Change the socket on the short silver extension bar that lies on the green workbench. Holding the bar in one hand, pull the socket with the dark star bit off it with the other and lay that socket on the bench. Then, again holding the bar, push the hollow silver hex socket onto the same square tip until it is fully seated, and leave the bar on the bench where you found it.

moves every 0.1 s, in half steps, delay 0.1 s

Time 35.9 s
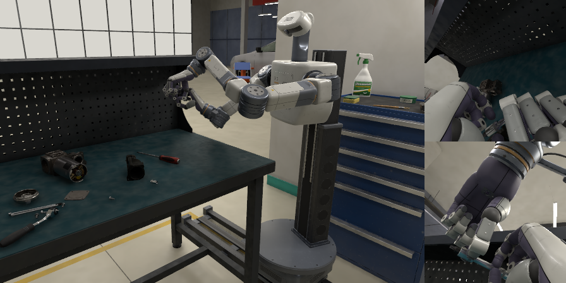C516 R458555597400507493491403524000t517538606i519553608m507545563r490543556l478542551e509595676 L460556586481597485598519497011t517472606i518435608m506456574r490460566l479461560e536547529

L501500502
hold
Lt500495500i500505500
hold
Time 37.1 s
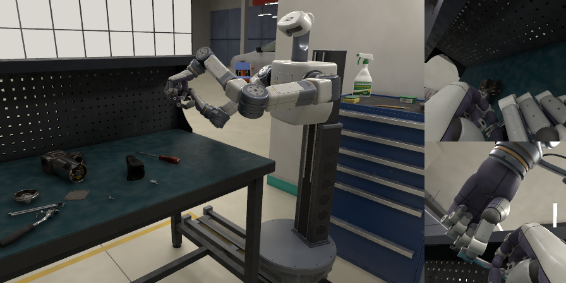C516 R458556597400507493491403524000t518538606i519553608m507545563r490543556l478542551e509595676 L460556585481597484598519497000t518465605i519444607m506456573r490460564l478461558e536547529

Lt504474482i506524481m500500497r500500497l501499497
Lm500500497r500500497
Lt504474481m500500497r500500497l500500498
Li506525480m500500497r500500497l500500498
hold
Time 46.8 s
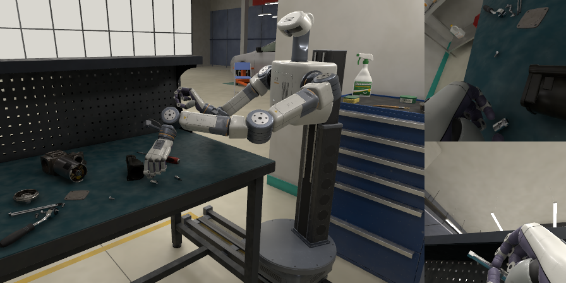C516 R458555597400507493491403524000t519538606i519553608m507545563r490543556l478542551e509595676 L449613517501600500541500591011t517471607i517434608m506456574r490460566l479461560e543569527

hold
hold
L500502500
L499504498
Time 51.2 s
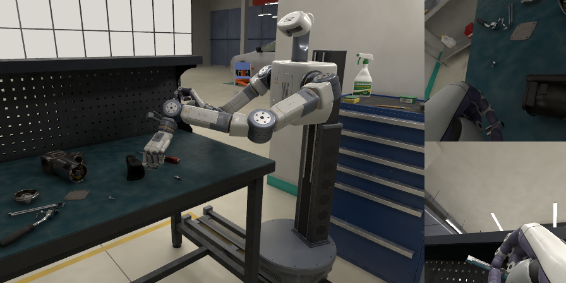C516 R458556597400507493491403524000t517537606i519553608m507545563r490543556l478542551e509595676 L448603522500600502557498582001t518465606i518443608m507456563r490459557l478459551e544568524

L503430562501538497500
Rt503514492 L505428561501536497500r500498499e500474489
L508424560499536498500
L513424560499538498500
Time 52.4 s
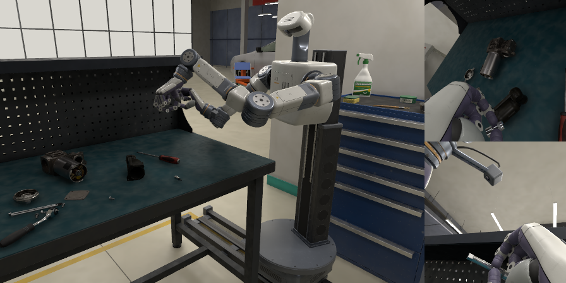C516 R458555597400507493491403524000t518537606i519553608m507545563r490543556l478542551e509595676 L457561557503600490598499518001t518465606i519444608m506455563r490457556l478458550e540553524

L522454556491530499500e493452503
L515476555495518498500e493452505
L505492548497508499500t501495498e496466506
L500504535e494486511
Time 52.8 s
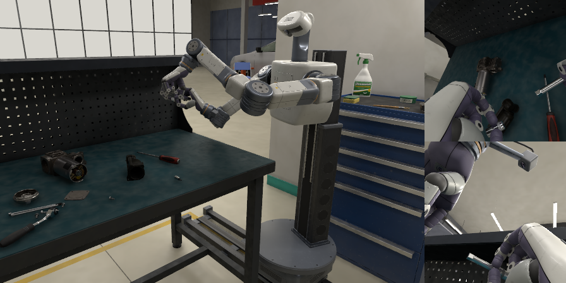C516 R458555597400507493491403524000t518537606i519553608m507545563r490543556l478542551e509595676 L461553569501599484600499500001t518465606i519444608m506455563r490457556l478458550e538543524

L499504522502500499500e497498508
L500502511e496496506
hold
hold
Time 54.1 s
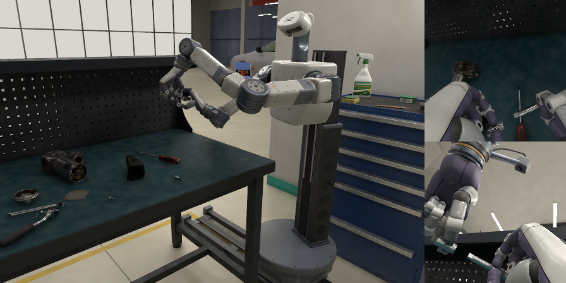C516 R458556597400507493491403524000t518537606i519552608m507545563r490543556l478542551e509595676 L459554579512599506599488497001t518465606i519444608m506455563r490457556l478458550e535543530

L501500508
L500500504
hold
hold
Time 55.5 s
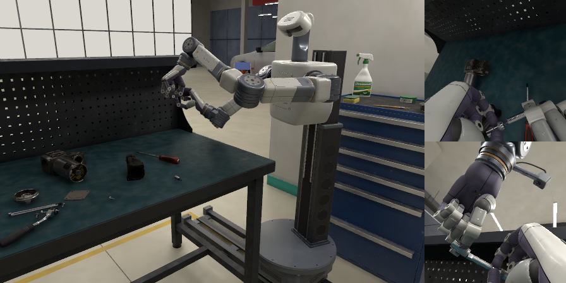C516 R458555597400507493491403524000t518537606i519552608m507545563r490543556l478542551e509595676 L459553583508599490600492505001t518465606i519444608m506455563r490457556l478458550e533539536

hold
L499504503
L496504502
L496506502t500494497i501506497
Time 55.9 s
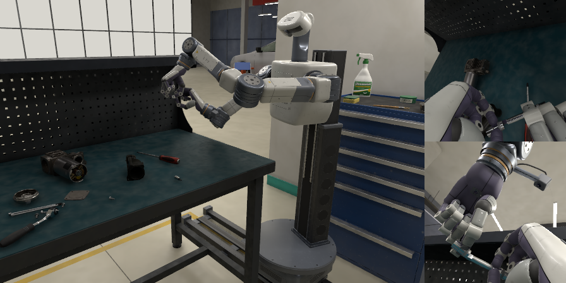C516 R458556597400507493491403524000t518537606i519552608m507545563r490543556l478542551e509595676 L459554583509599489600492506001t518465606i519444608m506455563r490457556l478458550e533539536

L496506502t500493496i501507496
L498504501502504499500t501492496i502508495
L498502501508508499500t501491496i502509495
L497502499514510496500t501490495i502510494
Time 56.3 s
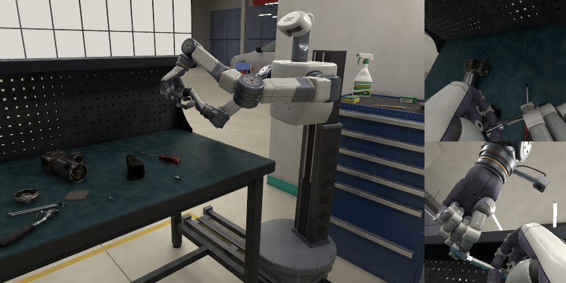C516 R458556597400507493491403524000t518537607i519552608m507545563r490543556l478542551e509595676 L458554583509599490600492505001t518465606i519444608m506455563r490457556l478458550e533539536

L497504499515512496500
L499504498518512497500t500493497i501507496
L499502498516512497500t500496498i501505497
L499500498510508498500
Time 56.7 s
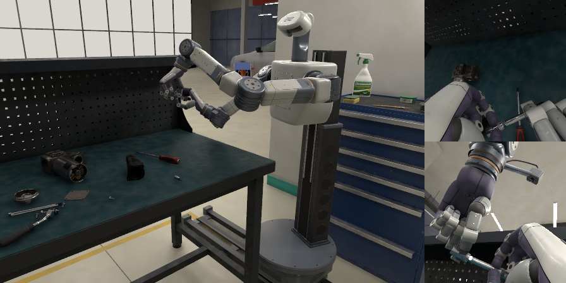C516 R458556597400507493491403524000t518537607i519552608m507545563r490543556l478542551e509595676 L458555584511599500599489495001t518465606i519444608m506455563r490457556l478458550e534542534

Ri503486489 L501498502506504498500
L503498503
L503496503
hold
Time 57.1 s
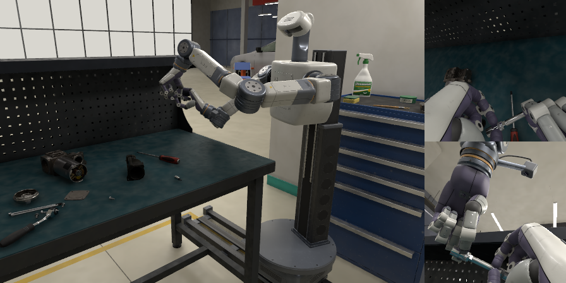C516 R458555597400507493491403524000t518537606i519553608m507545563r490543556l478542551e509595676 L458555584513599505599488490001t518465606i519444608m506455563r490457556l478458550e534543533

L502498499
hold
hold
hold
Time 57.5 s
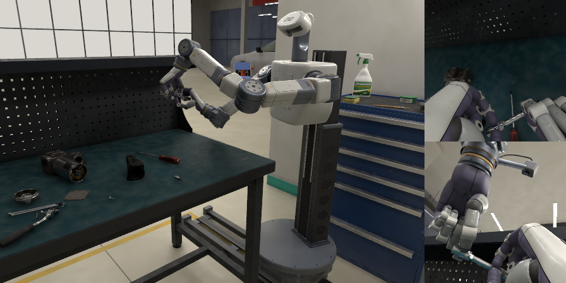C516 R458555597400507493491403524000t518537606i519553608m507545563r490543556l478542551e509595676 L459554584512599505599488491001t518465606i519444608m506455563r490457556l478458550e534543533

L500500504
L501502506
L501502508
L501502508
L501500508t501495498
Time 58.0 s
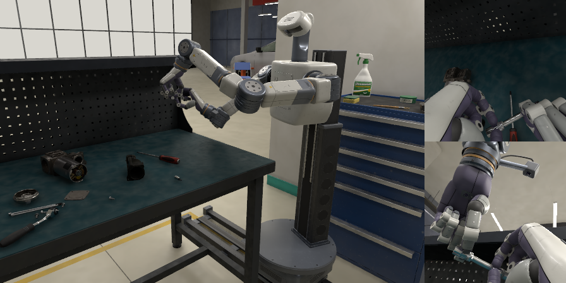C516 R458556597400507493491403524000t518537606i519553608m507545563r490543556l478542551e509595676 L459555585512599505599488491001t517465606i519444608m506455563r490457556l478458550e534543534

L501502508t501494497i501506496
Lt502493497i502507496
Lt502492496i502508495
Lt502491496i502509495
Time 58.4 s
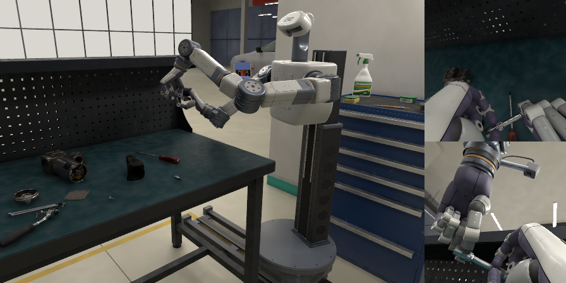C516 R458556598400507493491403524000t518537606i519553608m507545563r490543556l478542551e509595677 L459555586512599505599488491001t517465606i519444608m506455563r490457556l478458550e534543534

Lt502489495i501510494
Lt502492496i501508495
L500500500t501497499i501503499
L500498496t500501500i500499500
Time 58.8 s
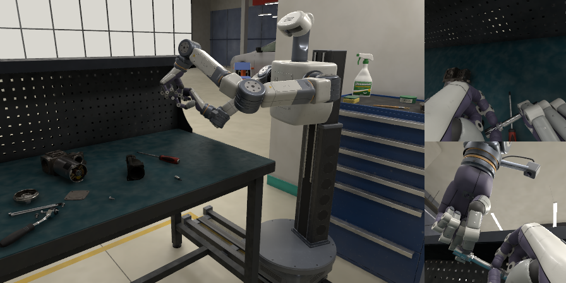C516 R458556598400507493491403524000t518537606i519553608m507545563r490543556l478542551e509595677 L459555586512599505599488491001t516465606i519444608m506455563r490457556l478458550e534543534

Lt500503500i500497500
Lt500506500i500494500
Lt499515501i498482500m500501505r500502504l500502504
Lt498518508i497474510m500501506l500501503
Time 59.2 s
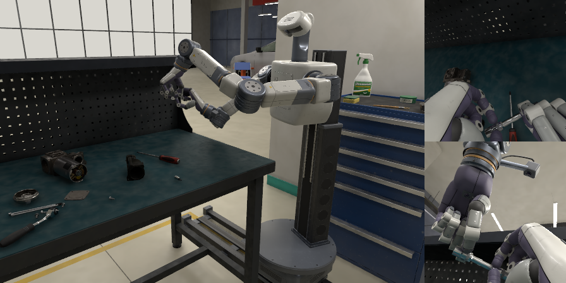C516 R458556597401507493491403524000t518537606i519552608m507545563r490543556l478542551e509595676 L459555585512599505599488491005t517468606i519441608m506455563r490457556l478458550e534543534

L499494498t499522515i497468517m500500506r500502507l501502506
L497486499t499529515i498473514m500500506r500500504l501501503
L497476497t501525509m500500506r500500502l500500502
L498468494t501515503i500491500r500500502l500500502
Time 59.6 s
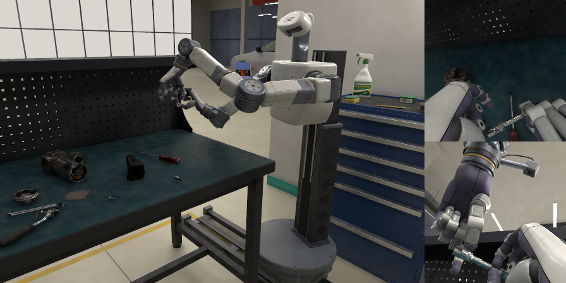C516 R458556597400507493491403524000t518537606i519552608m507545563r490543556l478542551e509595676 L459553585512599505599488491049t515494621i515404624m506456570r490459562l479461556e534542534

L499460492500506500500t500506500
L502458490498514501500r500500502
R506498499501500502500 L511468495498524501500r500500502l500500502
R510498498501502506500 L519482503498532501500
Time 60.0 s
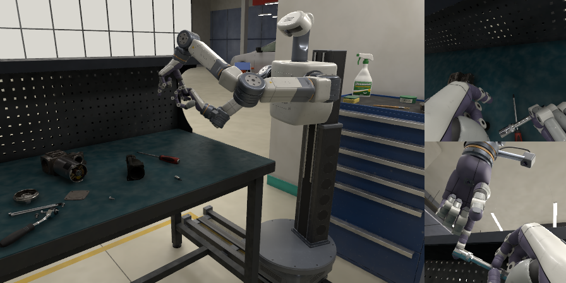C516 R458555597400507493491403524000t518537606i519552608m507545563r490543556l478542551e509595676 L458545583513599504598488486070t516510624i515395624m506456574r490459564l478461558e533537535

R516496497500502511500 L522490506498538501500
R520496496500502511500 L522494506497538499500r500501501l501500501
R523494497501502513500 L523494508499538498500e503494492
R523494497501502513500 L521492508499536498500e506484489
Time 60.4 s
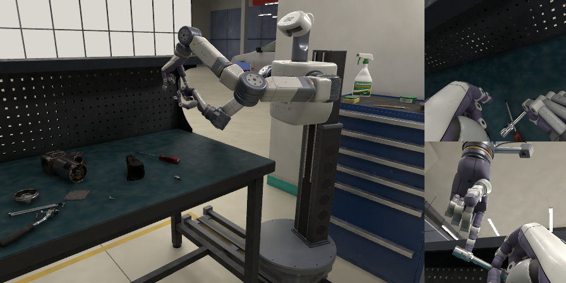C516 R461554597400501494498403524000t518537606i519552608m507545563r490543556l478542551e509595676 L463543584513599499591488461070t515510624i515395624m506456574r490459566l478461559e534537534

R523494497501504513500 L523492508498536501500e507484486
R522494495501504513500 L523492508498536501500e502490495
R522494495502502514500 L523492508500538500500e501494497
R523494497502502514500 L523492508499538498500e500488500
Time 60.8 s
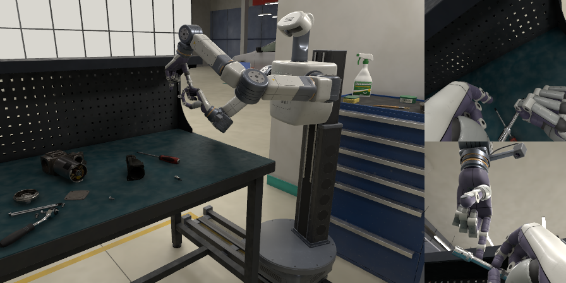C516 R466553596400492497507403523000t518537606i519553608m507545563r490543556l478542551e509596674 L467541586512599494578487438070t515510624i515395624m506456574r490460566l479461560e535534532

R523494497501504513500 L523492508497536499500e505486496
R522494495501504513500 L523492508497536499500e504486498
R524494494501502513500 L525492507498538501500e503484497
R522494495501502513500 L523494508500536500500e503480497
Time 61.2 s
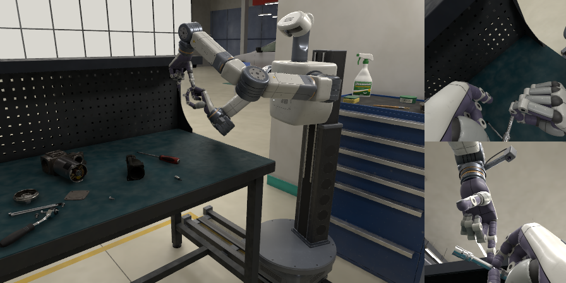C516 R471551595402482499518404522000t518537606i519553608m507545563r490543556l478542551e509596673 L472539587510599489558485420070t515510624i515395624m506456574r490460566l479461560e535531531

R523494497502502514500t502515491i503486490 L523494508499536498500e504476498
R523494497502502514500 L523492508497536499500e504476500
R521494498501502513500 L523492508497538499500e501484506
R520494496501502513500 L523492508498536501500e502486504
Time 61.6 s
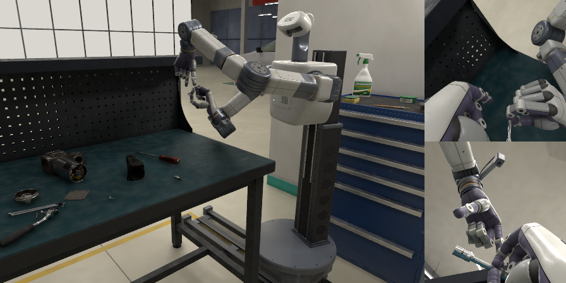C516 R476550595404472500528406520000t518537606i519553608m507545563r490543556l478542551e509595673 L477538589507599486534484407070t515510624i515395624m506456574r490460566l479461560e536527531

R522494495501504513500 L523492508500536500500e502480504
R522494495501504513500 L522492506497536499500e504476505
R518496497500502511500 L520494507497532499500e504476505
R514496498500502511500 L518494505499528498500e507476501
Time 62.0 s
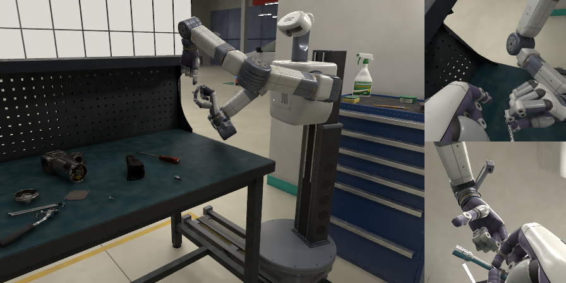C516 R481548594407463502537409519000t518537606i519553608m507545563r490543556l478542551e509595671 L482536590502598483507483402070t515510624i515395624m506456574r490460566l479461560e537523532

R513496499 L512496503499520498500e505480502
R508496499502500504500 L509498501500512500500e501486502
R504498498501500502500 L504500500500506500500
hold
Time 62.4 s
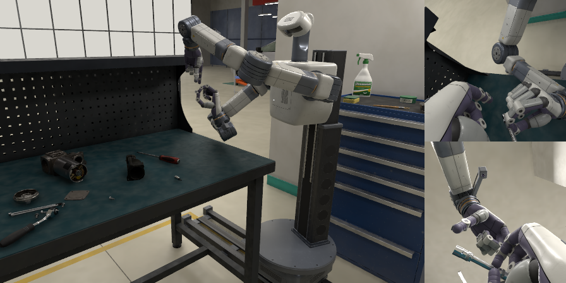C516 R483547593409458502542411518000t518537606i519553608m507545563r490543556l478542551e508595671 L485535591500598482491482402070t515510624i515395624m506456574r490460566l479461560e537518532

hold
hold
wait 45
L499508498
L499516494
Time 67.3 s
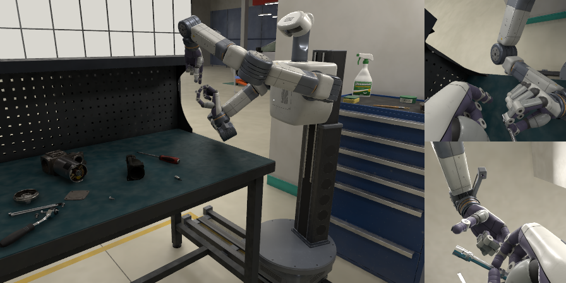C516 R484547593409458503542411518000t518537606i519553608m507545563r490543556l478542551e508595671 L485536591500598482491482402070t515510624i515395624m506456574r490460566l479461560e537519532

L498526490
L497532488
L498532490
L499526494
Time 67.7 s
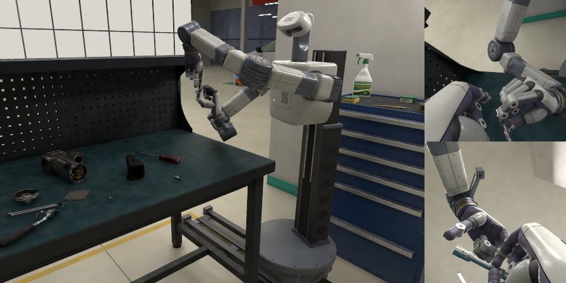C516 R483547593409458503542411518000t518537606i519553608m507545563r490543556l478542551e508595671 L484541589500598482491482402070t515510624i515395624m506456574r490460566l479461560e538522530

L500520496
L501516497499500498500
L501512497
Rt501515490i503487491 L499508498
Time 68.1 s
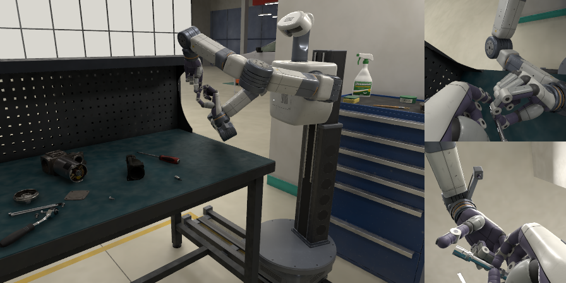C516 R484547593409458503542411518000t518537606i519553608m507545563r490543556l478542551e508595671 L485545588500598482491482402070t515510624i515395624m506456574r490460566l479461560e538525528

hold
hold
L500500500
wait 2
Lt500493501i500509502
hold
